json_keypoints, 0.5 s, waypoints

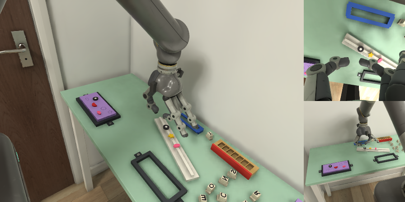R 597 87 80, -1 0 -100, 15 -99 0, 25, tips 0 -25 158, 30 124 157, 0 23 161, -30 124 157. Camera 206 -307 509, 55 62 -56, 78 -62 7
{"arm": {"points": [598.6, 86.8, 199.7, 593.9, 109.1, 79.7, 600.8, 64.9, 79.6], "thumb": [0.0, -25.1, 157.9], "index": [30.3, 124.4, 156.9], "middle": [0.0, 22.9, 160.5], "ring": [-30.3, 124.3, 157.1]}}

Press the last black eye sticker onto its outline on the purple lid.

{"arm": {"points": [614.6, 66.7, 193.5, 610.8, 89.1, 73.5, 618.4, 44.7, 73.4], "thumb": [0.0, -25.5, 158.5], "index": [30.3, 124.4, 156.8], "middle": [0.0, 23.1, 160.4], "ring": [-30.3, 124.2, 157.2]}}
